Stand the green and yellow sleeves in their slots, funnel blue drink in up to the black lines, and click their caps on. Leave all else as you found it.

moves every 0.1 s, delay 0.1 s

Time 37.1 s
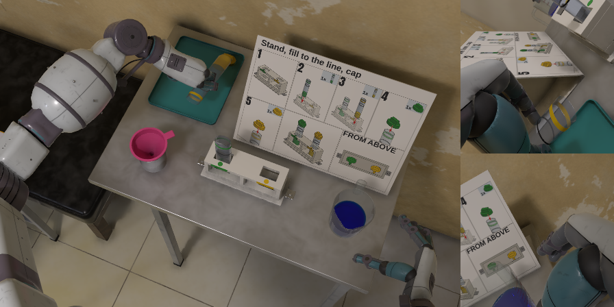C565 R581791336449553567580500561119t521488652i530626655m506629654e618729180 L478794442535589529412521542017t522469653i523416654m509446580e375750350

L501478496491490486500e490509487
L501478495491490486500
L501481494491489486500
L501484493491489487500
L501485492491489487500
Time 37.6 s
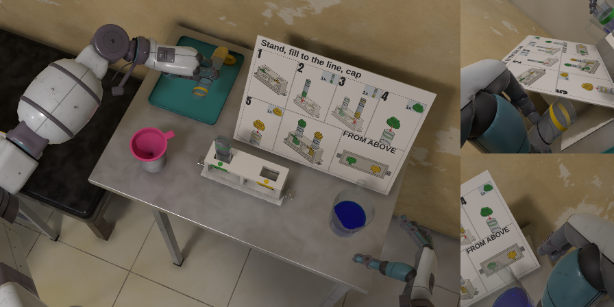C565 R581791336449553567580500561119t521488652i530626655m506629654e618729180 L480782439551583523414548518018t522469653i523416654m509445579e370755343

L502484492491489486500
L503485491492489486500
L503486491492489487500
L503488490492489487500
L504489489491489487500e494517476
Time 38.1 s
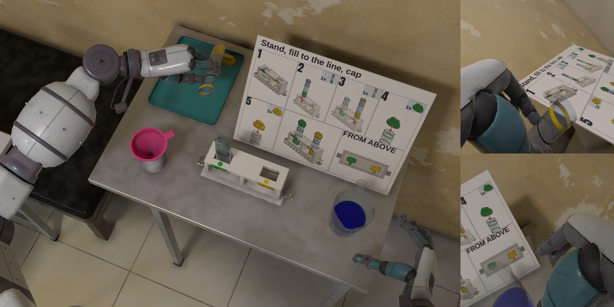C565 R581791336449553567580500561119t521488652i530626655m506629654e618729180 L482773434565573523427568492018t522469653i523416654m509445579e366764332

L504491488491488487500e494516475
L504491488492488487500e495517474
L505492487492488487500
L505492486492488487500
L506493485492488487500
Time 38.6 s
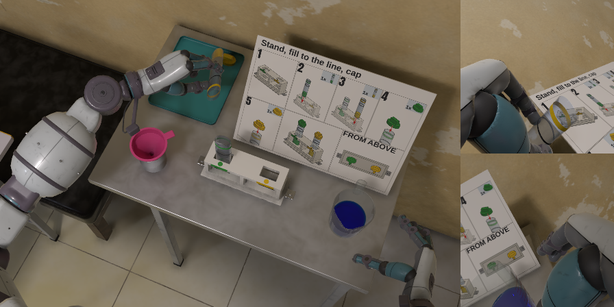C565 R581791336449553567580500561119t521488652i530626655m506629654e618729180 L485767427576558528452580463018t522469653i523416654m509445579e362773317

L507495485492488488500
L508496485492488488500
L508496485492488488500
L509498483492488488500e476473506
L509498482492487488500e480472511
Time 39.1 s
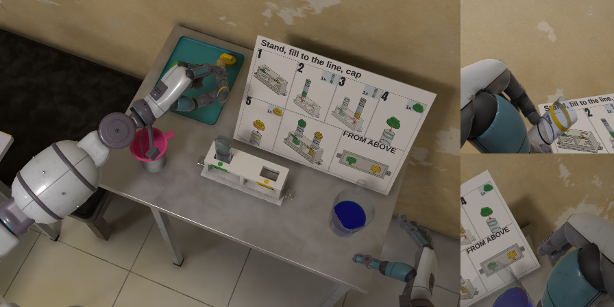C565 R581791336449553567580500561119t521488652i530626655m506629654e618729180 L488764420580547537479580444018t522469653i523416654m509445579e356771312

L509499482492487489500e490484507
L510501482491487489500e501500501
L511501482491487489500e509512496
L511502482491487490500e515522492
L512502481492487490500e522530487
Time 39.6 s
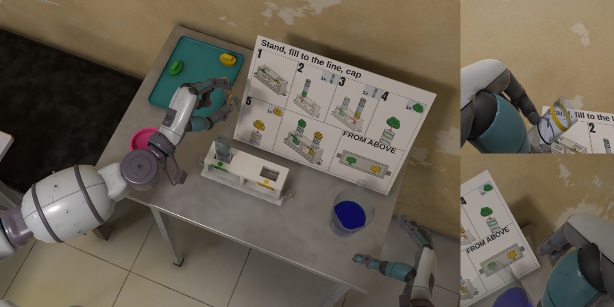C565 R581791336449553567580500561119t521488652i530626655m506629654e618729180 L494763410578536551514569429018t522469653i523416654m509445579e353768313

L513503480492487490500e528535483
L513502480492486490500
L514504480491486490500
L515505480491487490500
L515505481491486491500
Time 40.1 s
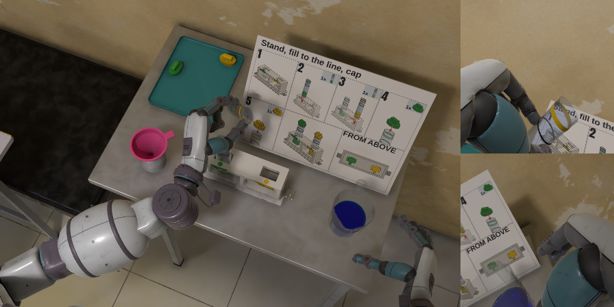C565 R581791336449553567580500561119t521488652i530626655m506629654e618729180 L500764401571531563541554427018t522469653i523416654m509445579e367784304

L515505480491486491500
L516505480491486491500
L516505480491486491500
L516505481491486491500
L516505482491485492500
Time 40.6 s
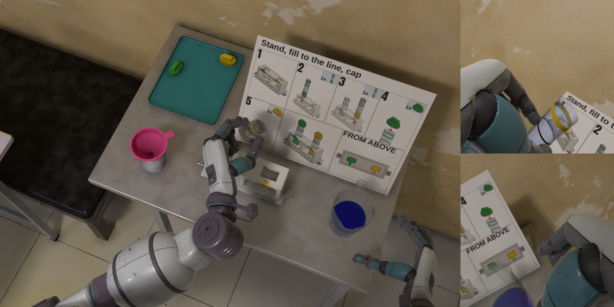C565 R581791336449553567580500561119t521488652i530626655m506629654e618729180 L509767389557532576570530435018t522469653i523416654m509445579e401805286

L516504483490485492500e557514484
L516503483490485492500e546506502
L515503485490485493500e540501514
L512502487490486494500e539499516
L511501489490487495500e537499513
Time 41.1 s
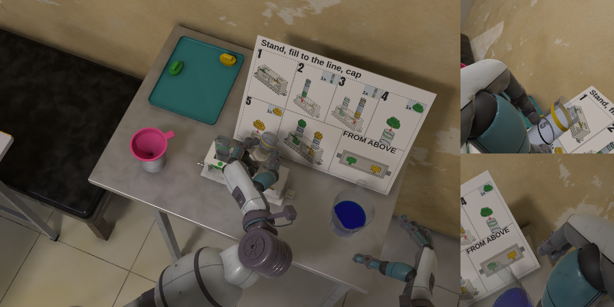C565 R581791336449553567580500561119t521488652i530626655m506629654e618729180 L516769380540539583588508453018t522469653i523416654m509445579e426808286

L508499492493490496500e532499506
L505498496495493497500e524500500
L502500498
hold
hold
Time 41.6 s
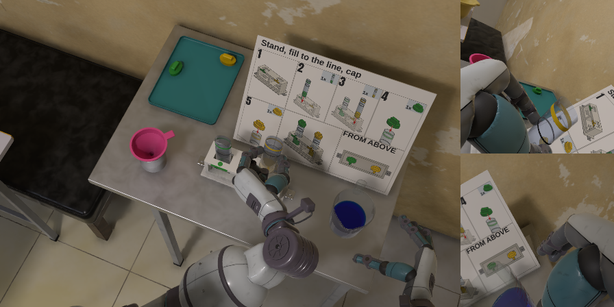C565 R581791336449553567580500561119t521488652i530626655m506629654e618729180 L518769377534544583593500463018t522469653i523416654m509445579e436808287

L500500501
hold
hold
L502500498498498498500
L503500497496497495500
L503502496495497494500
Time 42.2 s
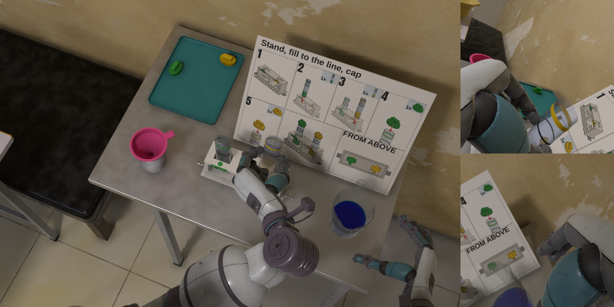C565 R581791336449553567580500561119t521488652i530626655m506629654e618729180 L518769377533544583593499464018t522469653i523416654m509445579e438808287

L502505497496498496500
L501509498498499498500
L500514499
L500518499
L500520499
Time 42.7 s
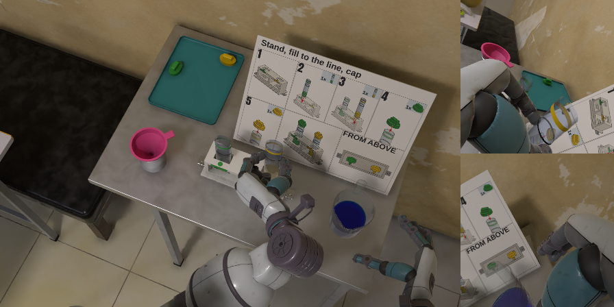C565 R581791336449553567580500561119t521488652i530626655m506629654e618729180 L519773376533547582594491467018t522469653i523416654m509445579e441809282

L500517499e490501496
L500513499e492501498
L500511499e495501497
L500510499e496501497
L500509500
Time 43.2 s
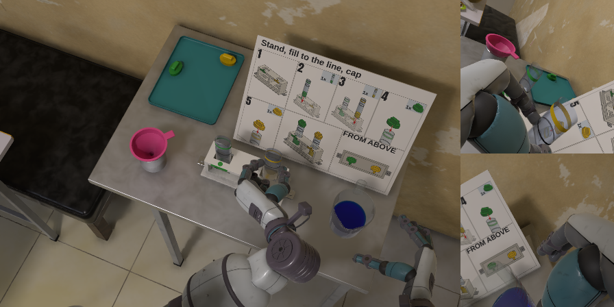C565 R580791336449553567580500561119t521488652i530626655m506629654e618729180 L519782376533547582594491467017t522468652i523417654m509445579e437810280

L501512500t500484497i502519495m500499500
L501510501
L501508500
L500508500t503482496
L500508501
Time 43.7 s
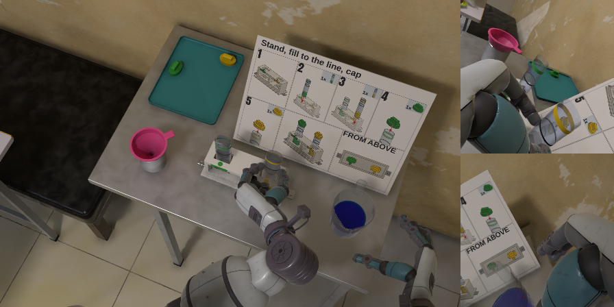C565 R581791336449553567580500561119t521488652i530626655m506629654e618729180 L519787376533547582594491467017t520468653i523418654m509444579e435810278

L501506501
L501502500
hold
hold
Lt501491498i501509498
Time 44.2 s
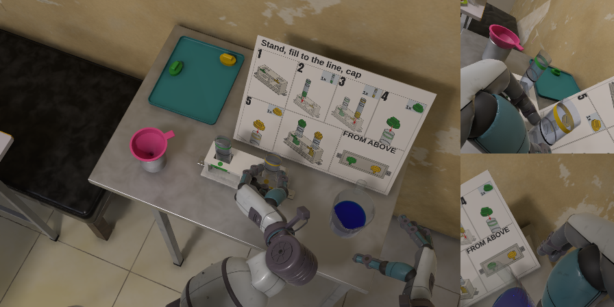C565 R581791336449553567580500561119t521488652i530626655m506629654e618729180 L519789376533547582594491467017t521468653i523417654m509444579e434810278

L500501500t501500500i500501500
Lt500501500i500499500
L501501500
L501501500t500501500
L499500499i500499500
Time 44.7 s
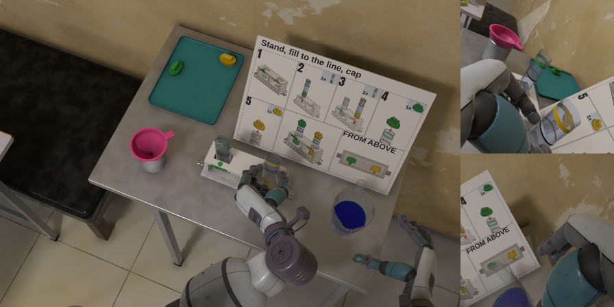C565 R581791336449553567580500561119t521488652i530626655m506629654e618729180 L519789376534547582594491467019t521469653i523415655m509444579e435810278

L496494492t500505500i499496500m500500501
L494487485501500500500t500502500i499498500m500501504
L492484481504502503500t500504500i499496500m500501507e487500498
L490484482507504506500t500506500i499494500m500500507e476500503
L491487485510506508500t500509500i499490500m500500507
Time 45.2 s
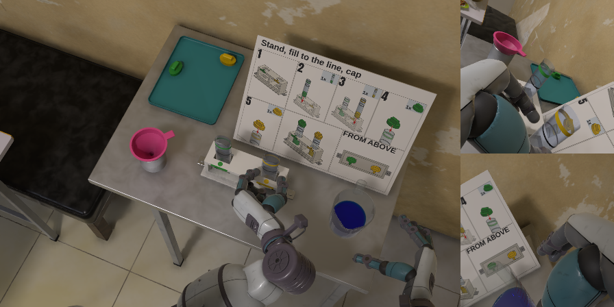C565 R581791336449553567580500561119t521488652i530626655m506629654e618729180 L516784369534545583593495464025t521473653i522411655m509445584e429810276

L492489488512508510500t501510500i500489500m500501506
L492490490513509511500t501511500i500489500m500501505
L492490490514508511500t500511500i500489500
L492490489514508510500t500511500i500489500
L493490490513509510500t500511500i500490500e461490518
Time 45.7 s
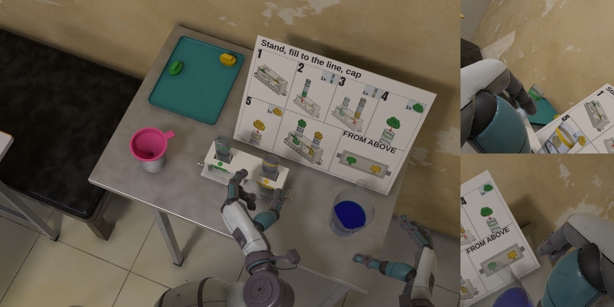C565 R581791336449553567580500561119t521488652i530626655m506629654e618729180 L512777363539533586586522453050t521490653i521393655m509446592e409808281

L493492492513509510500t500511500i500490500e461487521
L493493493514508510500t500511500i500490500
L493494492514508510500t500510500i500492500
L493494492514509510500i500495500
L494494493514509510500
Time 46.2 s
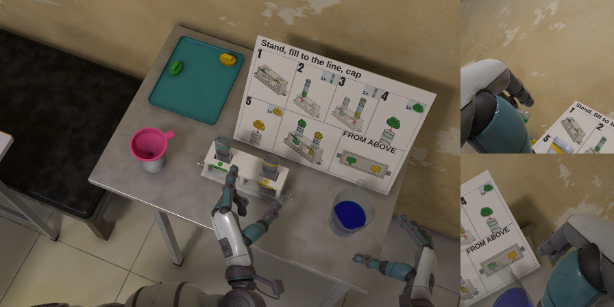C565 R581791336449553567580500561119t521488652i530626655m506629654e618729180 L508772358547519586571550450076t521507653i521377655m509446592e389800291

L493494494514508509500
L493495494514508509500e468477525
L493496495515509509500
L492496497515509509500
L492497498514508509500
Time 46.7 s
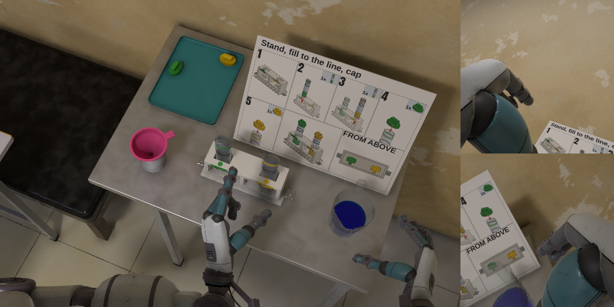C565 R581791336449553567580500561119t521488652i530626655m506629654e618729180 L505769354557508582554572456077t521508653i521376654m509446592e375790301

L492496498514508509500
L492496498514509509500
L491497499514509508500
L490498500515508508500e480465528
L490499501515508509500
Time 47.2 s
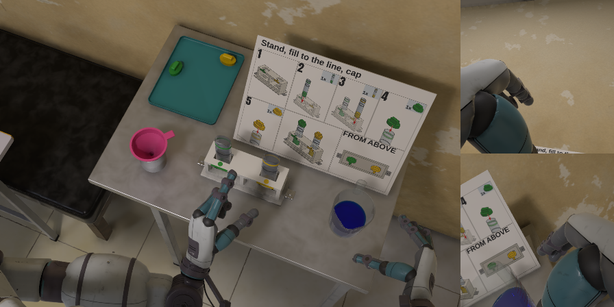C565 R581791336449553567580500561119t521488652i530626655m506629654e618729180 L501767353569498573534589470077t521508653i521376654m509446592e361774314

L489500502514509509500
L489500503514509508500
L488499504515508508500
L488500505515508508500
L488500505515509508500
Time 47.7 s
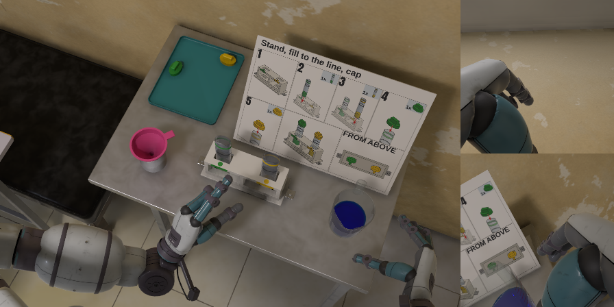C565 R581791336449553567580500561119t521488652i530626655m506629654e618729180 L495766353581492558514599496077t521508653i521376654m509446592e351750330

L486501506514509508500
L485502508514508508500
L484503510515508508500
L484502510515509508500
L484502510514509508500
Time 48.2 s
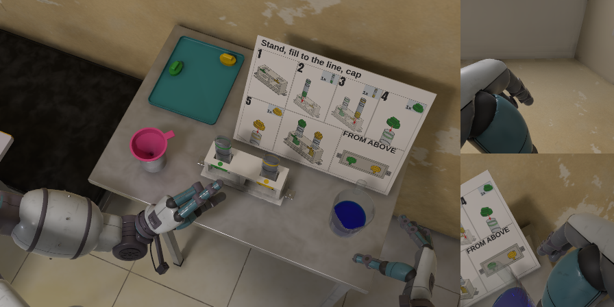C565 R581791336449553567580500561119t521488652i530626655m506629654e618729180 L487767357590491542499598522077t521508653i521376654m509446592e348728340

L483503511514509508500
L481504513515509508500
L480504514515508508500
L479504515514508508500
L479505516514509508500
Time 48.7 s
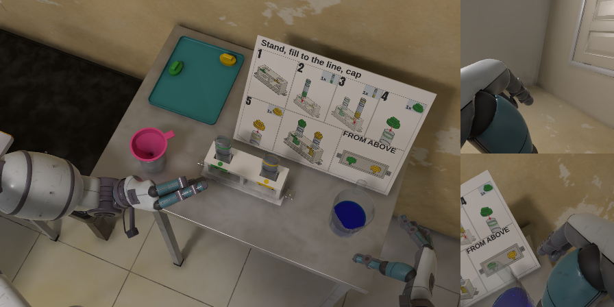C565 R581791336449553567580500561119t521488652i530626655m506629654e618729180 L478769362596496526491588546077t521508653i521376654m509446592e348713346

L478505517515509507500
L477506518515508507500
L475506519514508508500
L474506520514509508500
L474506520515509508500
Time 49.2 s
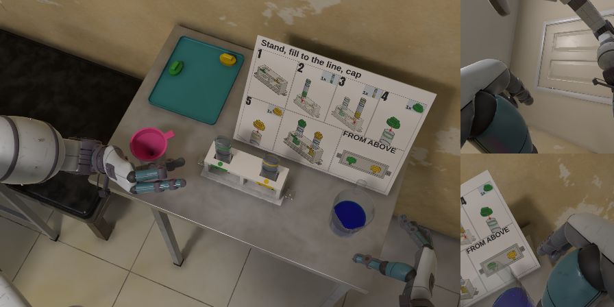C565 R581791336449553567580500561119t521488652i530626655m506629654e618729180 L465773370599505510489571570077t521508653i521376654m509446592e349700350

L474506521515508508500
L474506522514508508500
L473507523514509508500
L472507523515509508500
L472507523515508508500
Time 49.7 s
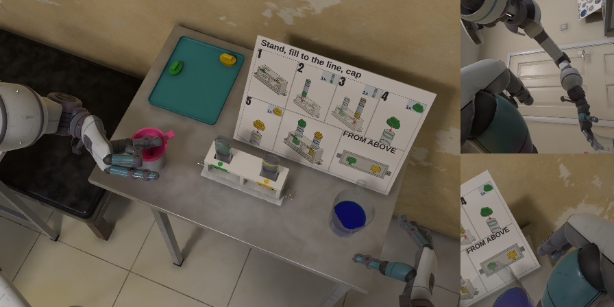C565 R581791336449553567580500561119t521488652i530626655m506629654e618729180 L448777382598521496494545589077t521508653i521376654m509446592e351692351

L473506523515508508500
L473506522515509508500
L475506520515509508500
L477506519514508509500
L481504516514507508500
